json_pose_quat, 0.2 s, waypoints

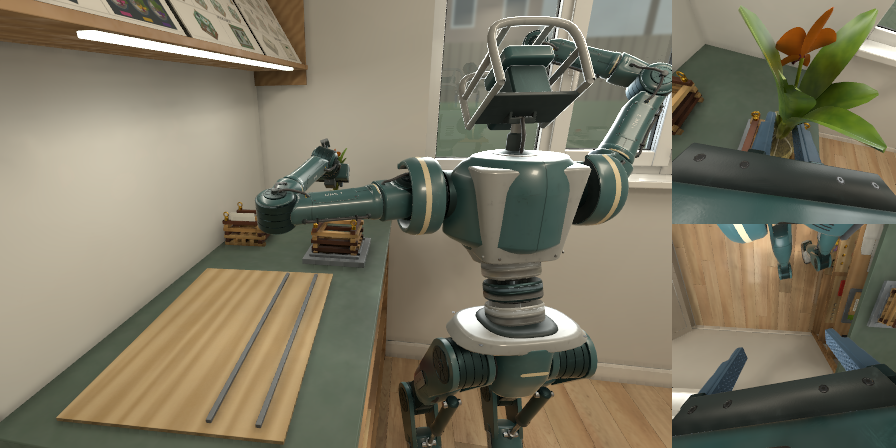R 302 -183 457, 0 0 -100, 0 100 0, 110. L 446 363 262, 82 -23 -53, -27 -96 -1, 25. Base. Camera -764 485 550, 94 -9 -34, -10 -99 -2
{"right": {"position": [0.302, -0.183, 0.457], "rotation": [0.000, 0.000, 1.000, 0.000], "gripper": 0.110}, "left": {"position": [0.446, 0.363, 0.262], "rotation": [0.064, 0.866, -0.122, 0.480], "gripper": 0.025}, "base": [0.000, 0.000, 0.000]}

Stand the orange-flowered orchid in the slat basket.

{"left": {"position": [0.449, 0.357, 0.263], "gripper": 0.022}}
